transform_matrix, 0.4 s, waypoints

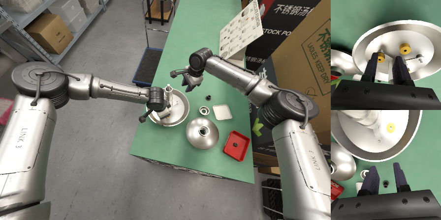R 622 -88 176, -8 17 -98, 89 45 0, 33. L 492 30 115, 10 -17 -98, 87 49 0, 33. Base. Camera 221 3 715, 43 3 -90, 6 -100 0
right matrix: -0.443 0.892 -0.084 0.622 0.876 0.451 0.169 -0.088 0.189 0.001 -0.982 0.176; gripper: 0.033
left matrix: -0.477 0.874 0.095 0.492 0.857 0.487 -0.169 0.030 -0.194 0.001 -0.981 0.115; gripper: 0.033
base: 0.000 0.000 0.000

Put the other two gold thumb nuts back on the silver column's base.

right matrix: -0.672 0.729 -0.132 0.617 0.715 0.685 0.139 -0.015 0.192 -0.001 -0.981 0.123
left matrix: -0.485 0.869 0.097 0.516 0.853 0.494 -0.167 0.071 -0.193 0.001 -0.981 0.112
